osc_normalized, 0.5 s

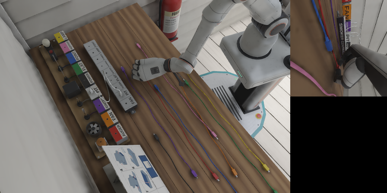R 630 -137 6, 21 -73 -66, 98 19 10, 2, tips 23 48 154, 26 81 157, 9 62 105, -14 57 93, -31 55 84. Base. Camera 843 574 1119, -15 -44 -89, -94 34 0

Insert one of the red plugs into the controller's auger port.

[-0.003, 0.000, 0.091, 0.000, 0.000, 0.000, 1.00, 0.001, 0.018, -0.005, 0.001, -0.008, -0.005, 0.001, 0.001, -0.051, -0.006, 0.000, -0.039, -0.002, 0.012, -0.041, 0.000, 0.000, 0.000]
